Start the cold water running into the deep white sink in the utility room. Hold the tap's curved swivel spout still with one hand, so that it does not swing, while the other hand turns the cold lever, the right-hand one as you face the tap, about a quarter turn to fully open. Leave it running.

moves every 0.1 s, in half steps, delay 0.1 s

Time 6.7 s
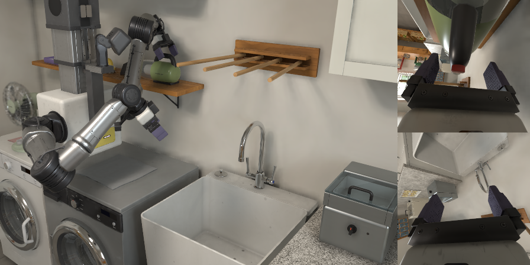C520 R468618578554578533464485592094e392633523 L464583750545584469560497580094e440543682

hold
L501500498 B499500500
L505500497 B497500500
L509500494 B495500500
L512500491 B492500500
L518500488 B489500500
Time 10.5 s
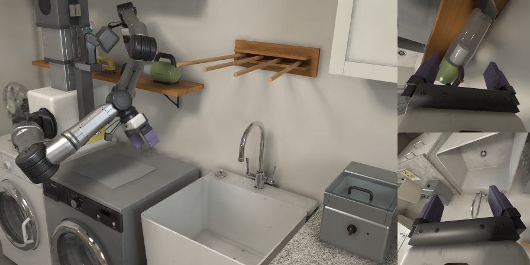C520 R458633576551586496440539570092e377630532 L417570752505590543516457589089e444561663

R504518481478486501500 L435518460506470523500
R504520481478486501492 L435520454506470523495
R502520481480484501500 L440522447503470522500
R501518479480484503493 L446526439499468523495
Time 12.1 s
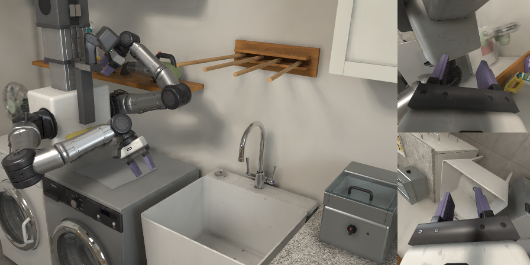C520 R458650558551582475415553500044e367633528 L395590689428570500458457580058e480612657

R494522477485480508500 L541516404492464510500e535578525
R494520477485480508500 L546516402492464510500
R494522477485480508500 L550518401492462510500
R494522477485480508500 L555518403494462510500
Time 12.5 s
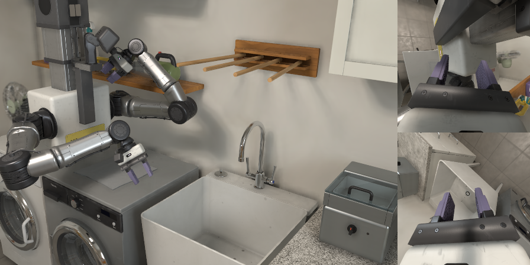C520 R457655553550582474414547481044e363634526 L404593668426563477442456569055e486629662

R494520477485480508500 L557520404494462508500
R492518477485480508500 L555524403495464505500
R492520477487480507500 L551526403495464505500
R490520478487478507500 L546528400495462505500
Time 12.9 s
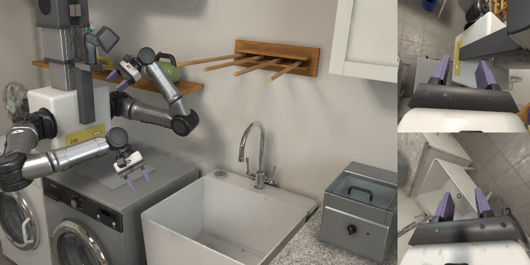C520 R455660547550582472416539463044e359635525 L416598647431558456429454553055e488643665

R490520478487478507500 L540532400496462501500
R490520478487478507500 L533536399498462499500
R489520478487478507500 L529542398499462496500
R487520480489478507500 L525546399499462494500
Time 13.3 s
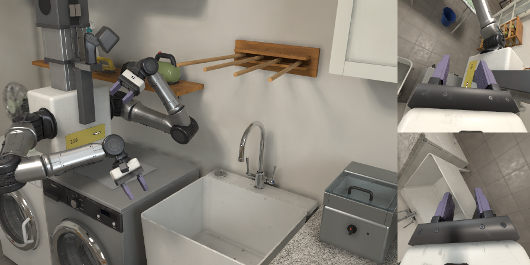C520 R453664543550582473422530445044e355636524 L423606625445557439417455532055e487651666

R487520480489478507500 L520550403500464492500
R487520480489476507500 L516552406502464491500
R485520481491476504500 L513556408503466489500
R483520481493476504500 L509560409505468488500
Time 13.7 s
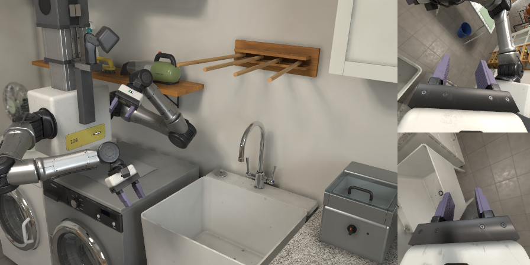C520 R450669538551582476432521430044e349637523 L426618604467561428409461509055e484654663

R484520483493476504500 L506562412507468488500
R484518483493476504500 L502564415507470488500
R482518484495474503500 L496566417508470492500e470512462
R480520484495474503500 L491564420509470496500e463516457
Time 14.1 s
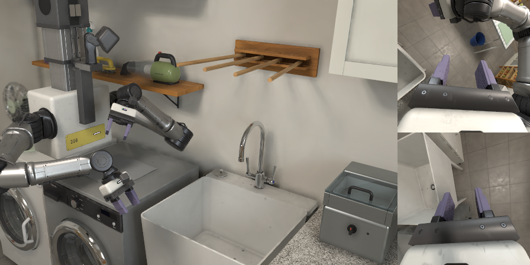C520 R447673535553583481446516417044e343638523 L427632585488567427406468486055e479656656

R480520484496474501500 L483548436508470506500
R481518488498474500500 L477528454504472516500
R481518490498478500500 L477506475499478521500
R486514491498482500500 L479490491495486522500
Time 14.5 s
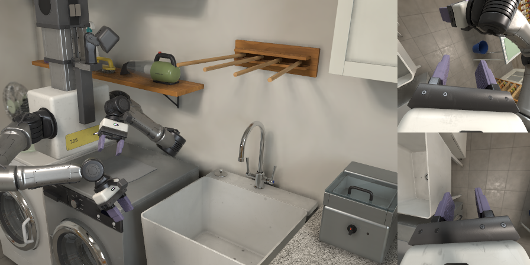C520 R442677532555583489462513408044e336639522 L422639574495569428415460467055e472659649

R488510493498486500500 L488484501494490518500
R493508496500490500500 L492486502495494512500
R495504497 L496492501498498507500
R498500499500498500500 L498498500499500502500
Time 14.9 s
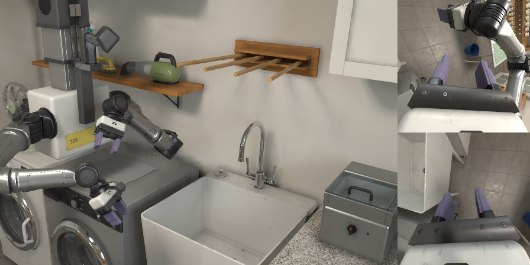C520 R440679531555583493469513406044e334640522 L420636574492566425421450464055e470660648

hold
hold
hold
B502500504
B504500511
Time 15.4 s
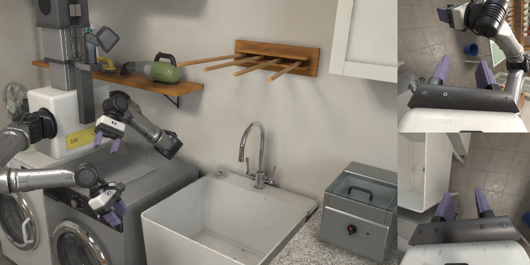C520 R440679531556583493470512405044e334640522 L420636574492566425421450465055e471660648

B507500519
B511500526
R502500500 B514499533
B517499540
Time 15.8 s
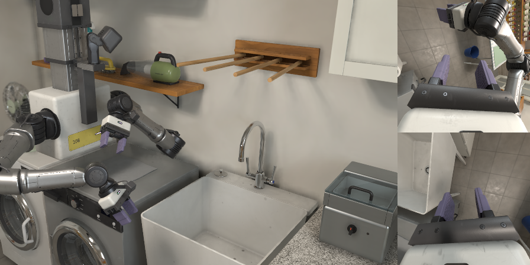C520 R452679534556583497476513404044e349640518 L429636576497566425423450460055e475660654

B521499547
B524497554
B526496559
B529495564
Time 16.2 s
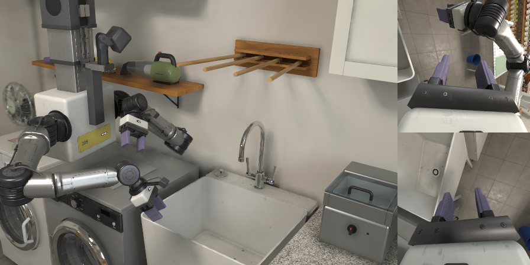C520 R479679542556583505491513401044e381640511 L450636581508566425430450449055e484660665

B532492568
B534490572
B535488576
B536485579
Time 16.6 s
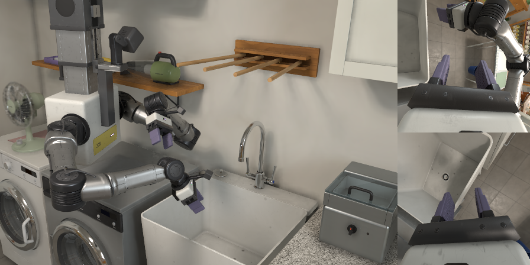C520 R513679559553583517512512402044e426640507 L477636590524566428443450435055e493660680

B536482581
B536479582
B535477583
B534475582
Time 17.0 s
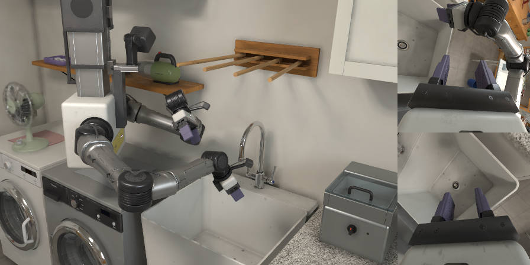C520 R547679583547583530536513408044e475640510 L504636604541566436460450423055e497660695

B532473581
B529472580
B526471579
B522471575
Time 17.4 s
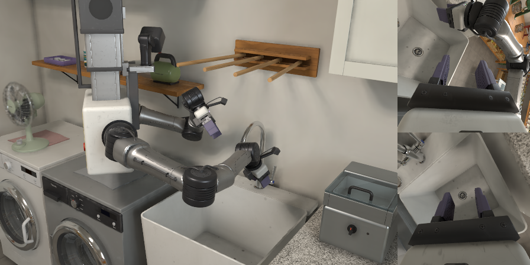C520 R571679610539583540558513419044e519640522 L524636620555566448481450416055e495660706

B519473571
B517474567
B514475562
B511477556
